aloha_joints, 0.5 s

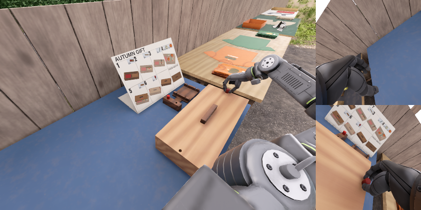R joints 103 117 -96 82 107 -62 -39, 290 -676 108, 5 0 -100, 100 -2 5, 10, tips 13 30 103, 20 52 105, 5 53 104, -9 36 47, -18 35 43. L joints 93 127 -72 139 82 -75 38, 281 457 192, 0 0 -100, -92 -40 0, 44, tips 13 -11 105, 17 -67 105, 3 -68 105, -11 -68 102, -24 -70 92. Torso joints 628. Base. Head -40 43. Camera 113 -54 504, 56 -47 -68, -64 -76 0
[1.619, 2.211, -1.256, 2.434, 1.434, -1.304, 0.660, 0.55, 0.013, -0.011, 0.105, 0.017, -0.067, 0.105, 0.003, -0.068, 0.105, -0.011, -0.068, 0.102, -0.024, -0.070, 0.092, 1.798, 2.037, -1.679, 1.430, 1.873, -1.078, -0.679, 0.12, 0.013, 0.030, 0.103, 0.020, 0.052, 0.105, 0.005, 0.053, 0.104, -0.009, 0.036, 0.047, -0.018, 0.035, 0.043, 0.628, 0.000, 0.000, 0.000, -0.701, 0.749]

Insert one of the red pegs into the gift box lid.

[1.619, 2.208, -1.253, 2.435, 1.434, -1.306, 0.663, 0.55, 0.013, -0.011, 0.105, 0.017, -0.067, 0.105, 0.003, -0.068, 0.105, -0.011, -0.068, 0.102, -0.024, -0.070, 0.092, 1.801, 2.037, -1.703, 1.427, 1.879, -1.060, -0.689, 0.00, 0.015, 0.050, 0.094, 0.018, 0.040, 0.100, 0.004, 0.042, 0.100, -0.009, 0.036, 0.047, -0.018, 0.035, 0.043, 0.628, 0.000, 0.000, 0.000, -0.700, 0.749]
